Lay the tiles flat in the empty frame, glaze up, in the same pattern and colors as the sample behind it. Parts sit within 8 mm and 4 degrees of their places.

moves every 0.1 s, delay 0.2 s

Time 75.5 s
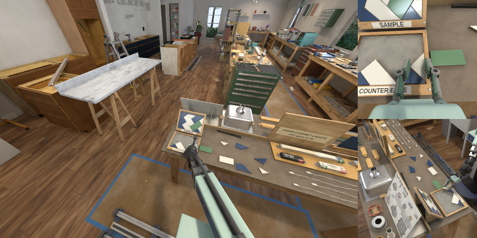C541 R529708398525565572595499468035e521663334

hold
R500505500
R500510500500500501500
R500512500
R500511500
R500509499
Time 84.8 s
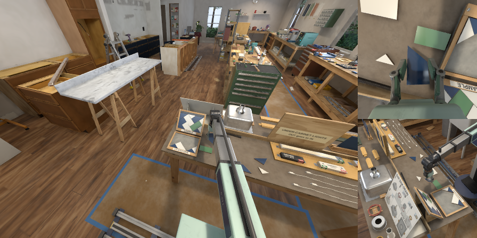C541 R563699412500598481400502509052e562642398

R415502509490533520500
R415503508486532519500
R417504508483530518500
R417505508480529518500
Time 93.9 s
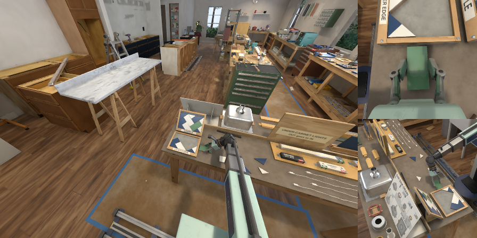C541 R555717399439577520531500595052e582666364

R480470504504483498500
R465474508503474498500
R453481511501468498500
R444490513499465499500
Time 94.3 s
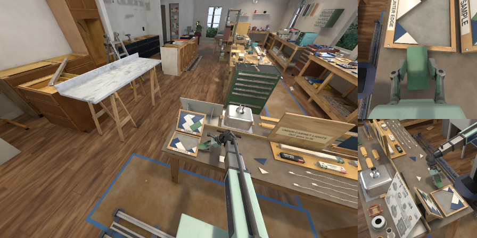C541 R552710399439577517523497597052e581660366

R442496513498464500500
R446501512497467500500
R454503510497471501500
R466505507497479501500
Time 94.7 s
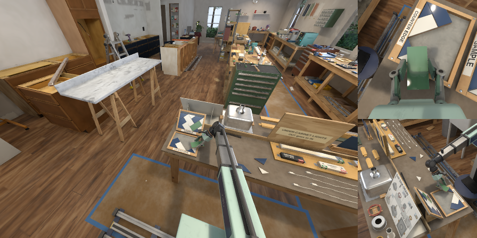C541 R533705403438578490481497598052e567656382

R477506505497485501500
R487505502
R494502501499496501500
hold
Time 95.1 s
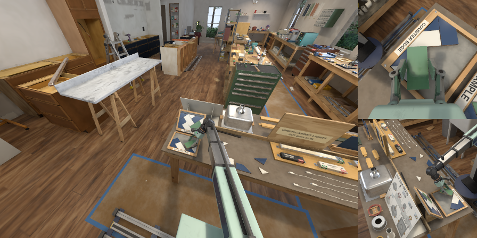C541 R523707406442577474459500591052e554658396

hold
R500500500500500500500
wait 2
R501505500
R501509500
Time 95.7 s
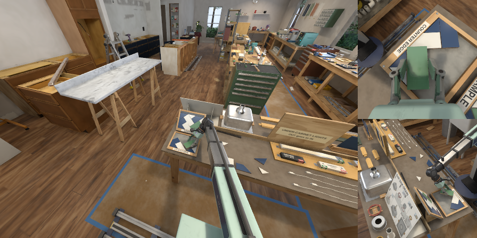C541 R521708406443577471456500590052e553659397

R501511500
R500509500
R500507500500500499500
R500506500
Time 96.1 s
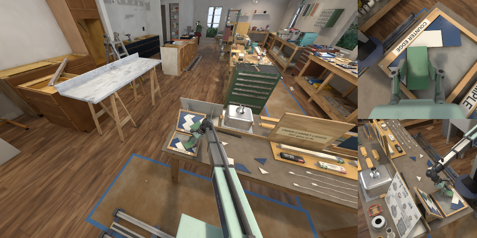C541 R521710406442577471456500590052e553661397

R500506499
R500506498
R500504496
R500503495
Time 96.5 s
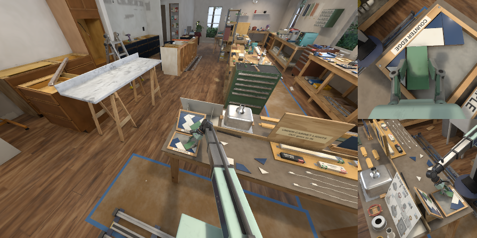C541 R521712406443577471456501590052e553663398

hold
hold
hold
hold
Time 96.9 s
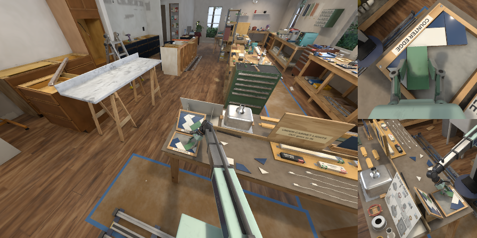C541 R521713404443577471456501590052e552664396

R500500500500500500510
R500500500500500500508
hold
hold
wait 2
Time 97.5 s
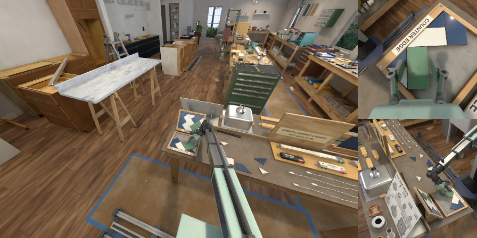C541 R521714404443577471456501590061e552664396

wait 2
R501493499501501500505
R503486498502502501500
R512478494503504501500
R523474490504507502500
R539477483503511503500
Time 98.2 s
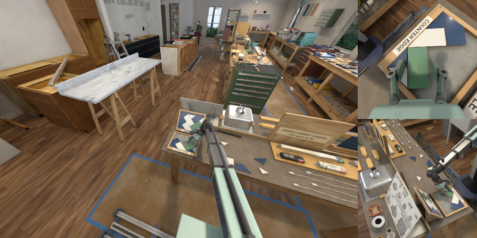C541 R522712404443577472457500590061e553663395

R552483476502514504500
R563491471500517504500
R567496469499519504500
R568499469498520504500
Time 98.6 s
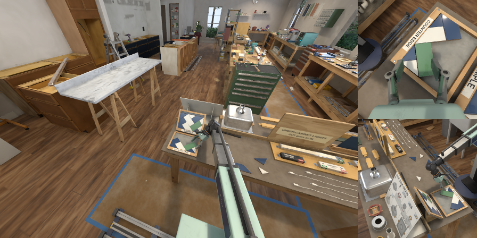C541 R532704400438576481466495594065e564656386

R569500469498520505500
R569501469498520505500
R569501469499520505500
R568502469499520504500
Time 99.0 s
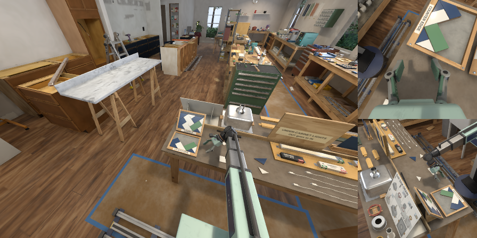C541 R551703391432573493485495599065e586657369

R565503470499520504500
R558505473499518504500
R549507478499515504500
R535509484498511503500
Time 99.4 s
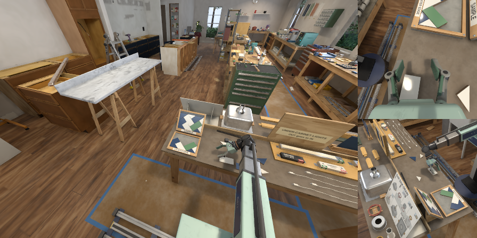C541 R577704379428569510511497599065e606659352

R523511490498508502500
R512508495
hold
R502501499
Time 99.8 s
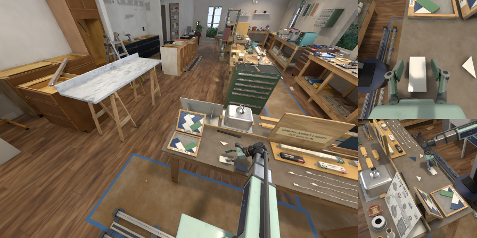C541 R590706373428566520526499597065e618662342

hold
hold
R500500500
hold
hold
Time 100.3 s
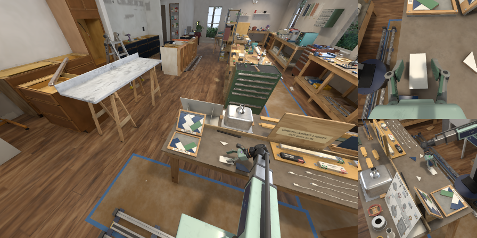C541 R592708372428566521528500596065e619663341

R500506500500500501500
R501512500
R501519500
R501521500
R501520500
R501516500
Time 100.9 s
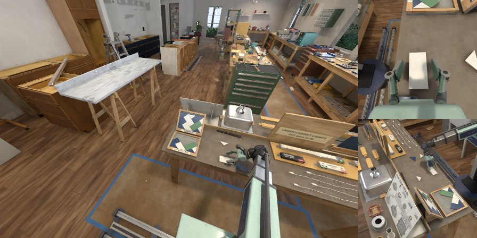C541 R592711373427565521528500596065e619666341

hold
R500505500
hold
hold
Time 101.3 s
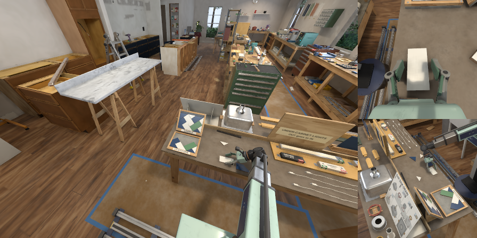C541 R592716373427565521528500596065e620671341

hold
R500500500500500500460
R500500500500500500460
R500500500500500500460
hold
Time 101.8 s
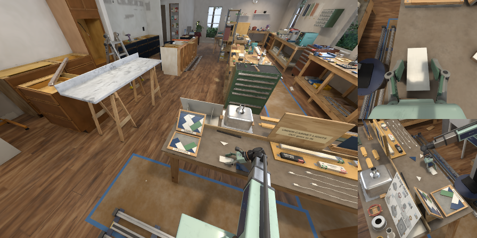C541 R592717373427565521528500596065e620671341

R500500500500500500460
R500500500500500500490
R500500500500500500490
R500500500500500500490
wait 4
R500492501501501499500
R498483502501502497500
R491472506501507494500
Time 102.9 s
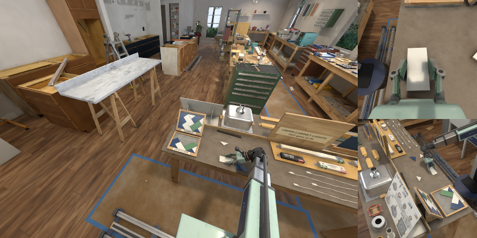C541 R592717373427565521528500596052e620671341

R480466511500511491500
R462468521499515490500
R446476529498517490500
R435486536497519491500
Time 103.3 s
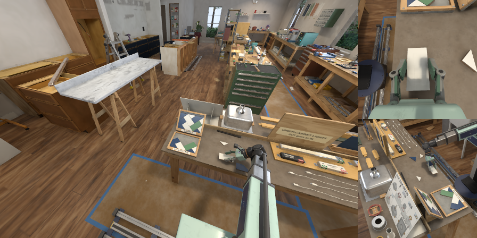C541 R589708375434570527535497594052e615663340

R430494539498519493500
R429498540499519495500
R428500541500519497500
R427501541502519500500
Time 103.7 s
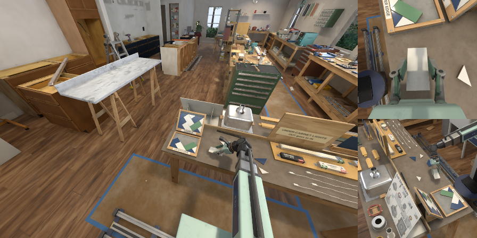C541 R571703385447577535551496586052e591654343

R427501541503519501500
R427501541505519503500
R427501540505519505500
R427501540506518507500
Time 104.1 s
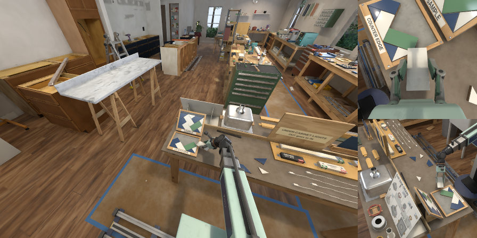C541 R547704398457578546568494573052e567654348

R429502539507517508500
R436504536507515509500
R445506531506513509500
R459509523504510507500
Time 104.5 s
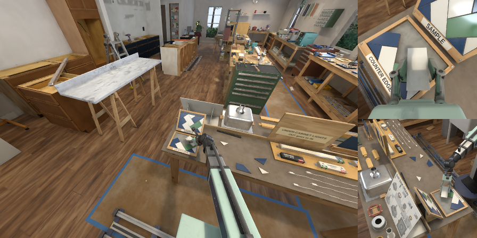C541 R521704413464571560583495555052e544657354

R473511515502507505500
R485509508501504503500
hold
hold
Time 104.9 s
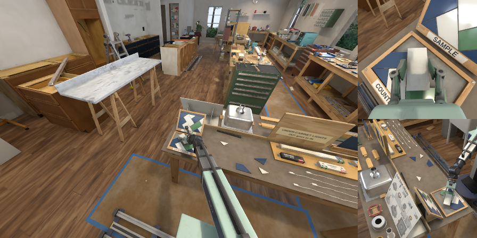C541 R508707420466566567589499545052e531662358

hold
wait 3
R501505500
R501509500
R501511500
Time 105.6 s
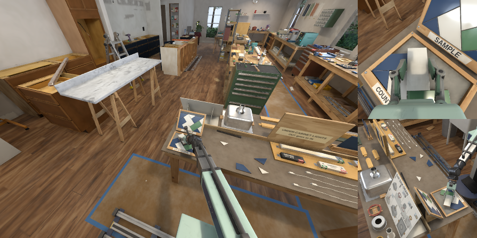C541 R507708421466565568590500545052e529663358

R500510500
R500508499
R500508499
R499506497
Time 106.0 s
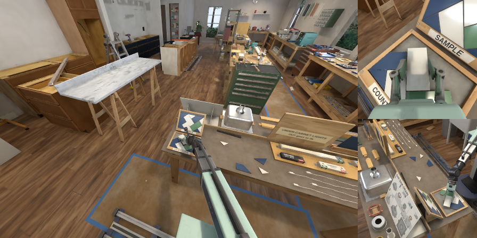C541 R507710421466566568589500545052e529666359

R499505496
R499502496
hold
R500500499
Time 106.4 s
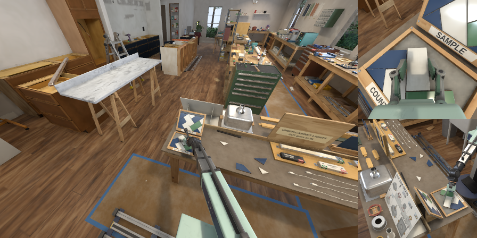C541 R507713420466565568590500545052e529668358

hold
hold
R500500500500500501510
R500500500500500501508
hold
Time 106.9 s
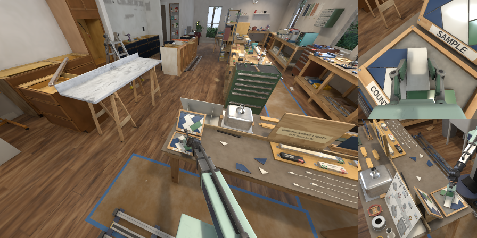C541 R507713419466565568590500545052e529668357

hold
hold
hold
hold
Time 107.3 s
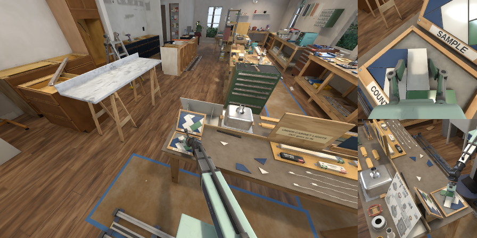C541 R507713420466565568590500545060e529668358

hold
R501493499501500499500
R504485498501499499500
R513476493501497498500
R526473488500496497500
R542476480499495495500
R556483473497495495500
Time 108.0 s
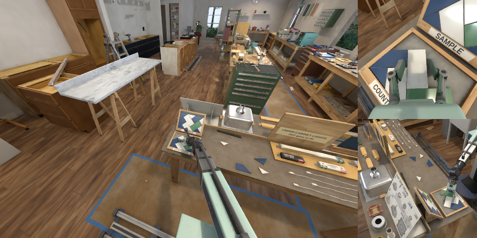C541 R508711419466565568589499545060e530665357

R566491468496495494500
R570496466495495495500
R572499465494496495500
R572501465494496496500
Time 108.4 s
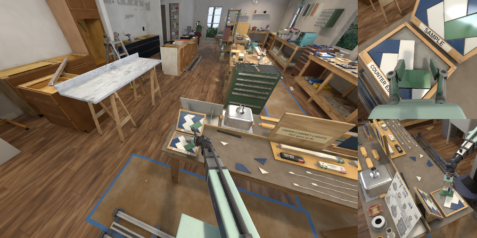C541 R524703411466568564586495551060e544658350

R573501465495496497500
R573502465495496497500
R572501465495496498500
R572501465495496499500
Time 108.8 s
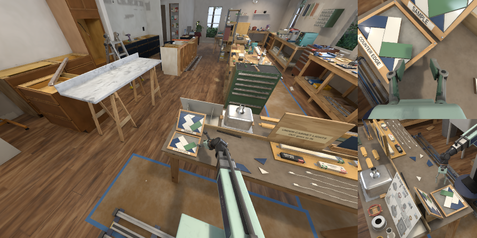C541 R545703401466573559584495555060e563655343

R572501465496496500500
R573501465497496500500
R573501465498496500500
R573501466498496501500
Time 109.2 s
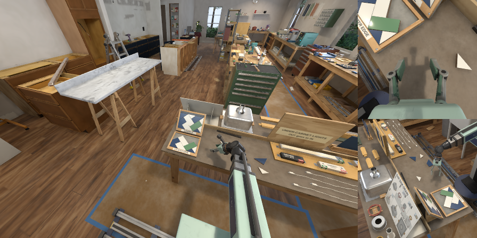C541 R568703389464577554581496559060e583654335

R573501466499496502500
R573501466500496502500
R573501466501496502500
R573501466502495503500
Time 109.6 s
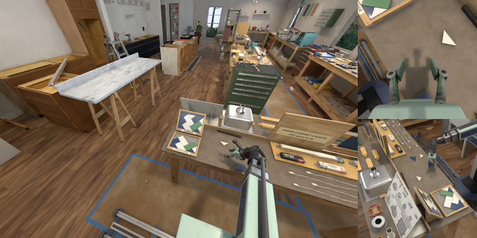C541 R595703377460577550578499563060e604654328

R573501466502495503500
R573502466503494503500
R571502466504494503500
R569503468505493504500
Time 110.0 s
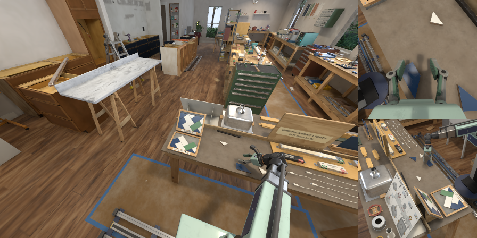C541 R616703367456575549575500567060e627655320

R562504471504494504500
R553506475504494504500
R538509482503495503500
R525510488502496503500
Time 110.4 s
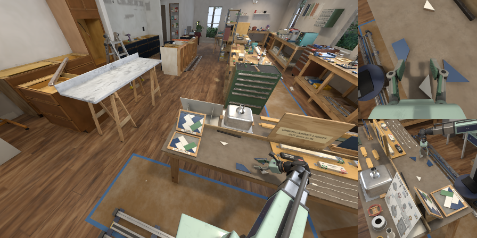C541 R641704354449570550569499572060e651659312

R514508494
R506505497
hold
hold
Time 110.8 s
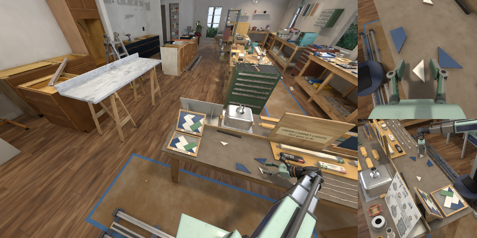C541 R652707349444567549566500575060e663663309

hold
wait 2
R500506500500500500489
R501512500
R501518500
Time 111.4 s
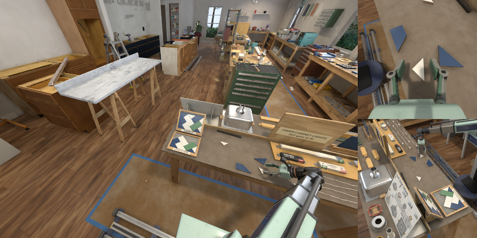C541 R652708349444567549565500576060e664663309

R501521500
R500519500500501500500
R500516500
R500510499
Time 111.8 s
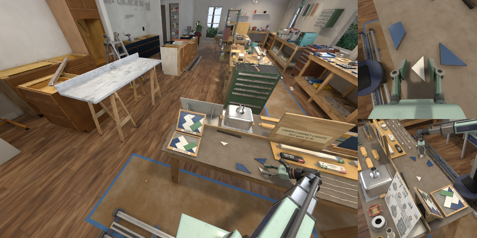C541 R652712349443566549565500576049e664668309

hold
hold
R500500500
hold
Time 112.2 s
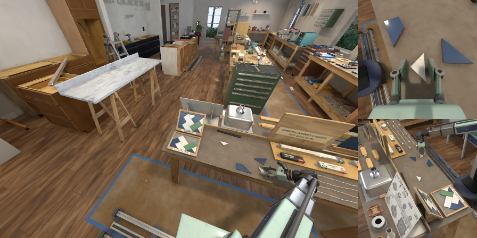C541 R652716349444566549566500575049e664671309

hold
R500500500500500500460
R500500500500500500460
R500500500500500500460
R500500500500500500460
R500500500500500500490
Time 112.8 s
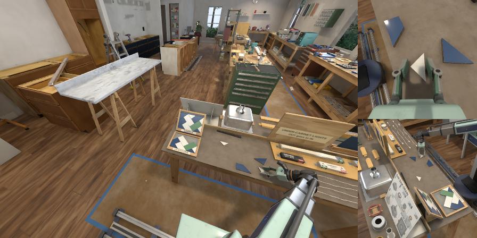C541 R652717349444566549566500575036e664671309

R500500500500500500490
R500500500500500500490
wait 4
R500492501501501499500
R499484501503502497500
R494473505508507495500
R486467510514512493500
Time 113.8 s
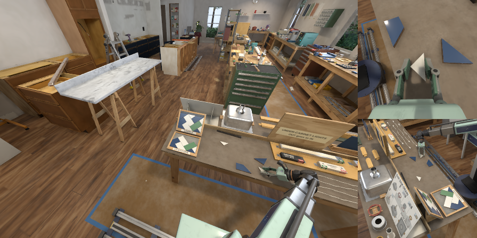C541 R653715349444567550566499575035e664671308

R469468521519517493500
R453472530522520494500
R439481538522522496500
R433489541520523499500
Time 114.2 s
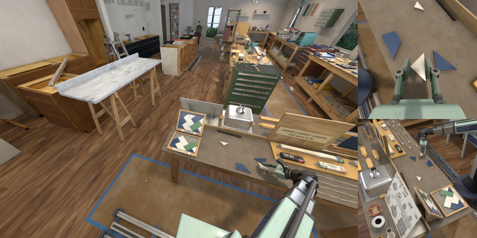C541 R649707352454563563573486567035e654664304

R430495542517523502500
R429499541514522504500
R428500541512521505500
R428501541510520505500
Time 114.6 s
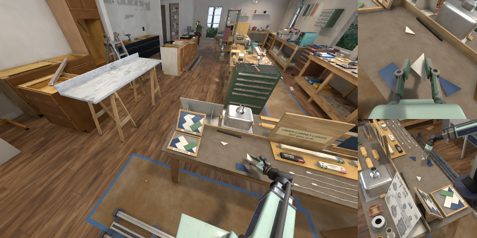C541 R625702367477545586588471538035e625666302

R428501540507519505500
R428501540504518506500
R427502539501517507500
R427503540498516508500
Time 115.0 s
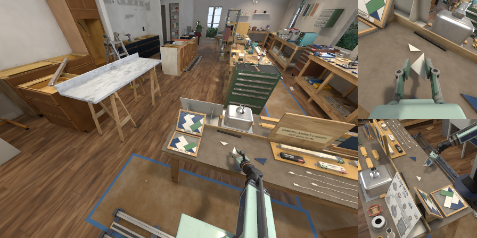C541 R605701379493535593595472517035e596671308

R426504539494515509500
R426503539492514509500
R426502539491514510500
R426502539492515510500
